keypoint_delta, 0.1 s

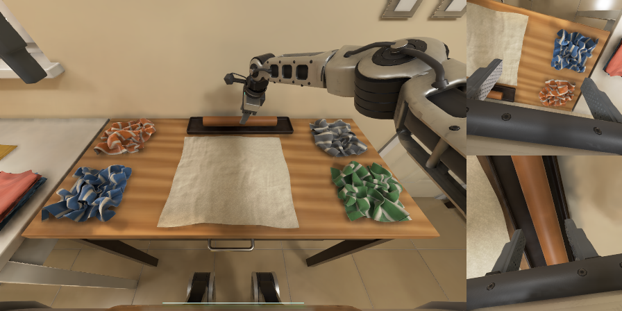R 39 381 531, -21 93 30, 6 -29 95, 56. L -274 72 179, 0 100 0, -100 0 0, 110. Base. Head 0 50. Camera 1253, 0 76 65, 100 0 0

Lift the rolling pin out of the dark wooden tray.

R498505502500500500500500500 L500500500 E500499
